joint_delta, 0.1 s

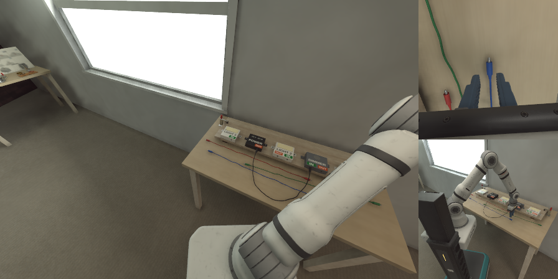R joints 59 38 111 -2 31 61, 311 -432 861, -1 -2 -100, -87 49 0, 25. Torso joints 516. Base. Camera 5 148 1551, 71 -2 -70, -2 -100 0

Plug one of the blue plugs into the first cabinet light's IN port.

R503504503502491495500
